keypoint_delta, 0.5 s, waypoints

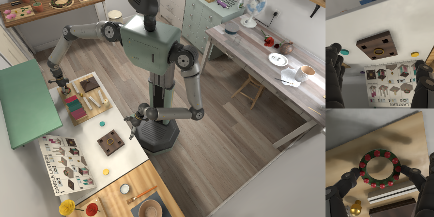R -813 1252 969, -9 100 -3, -30 1 95, 71, tips 0 -45 145, 23 89 140, 0 44 146, -23 91 139. L -199 1134 549, -49 86 -16, 24 -4 -97, 126, tips 0 76 145, 23 -74 147, 0 -74 147, -23 -74 147. Base. Camera 2105, 3 84 53, 100 -3 0

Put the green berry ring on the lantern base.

R616445476505499510502502478t500521497i500494504m500467494r500494503 L501500500 B500500500
